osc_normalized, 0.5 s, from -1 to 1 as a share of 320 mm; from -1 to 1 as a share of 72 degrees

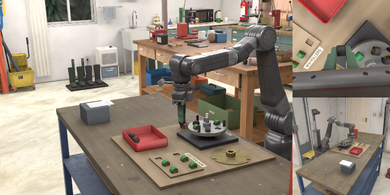R 588 35 1208, -1 0 -100, -65 -76 0, 19. Base. Camera 1196 1336 1705, -32 -91 -27, -94 34 -3

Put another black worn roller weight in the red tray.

[0.362, -0.070, -0.071, 0.002, 0.002, 0.141, 1.00, 0.000, 0.000, 0.000]
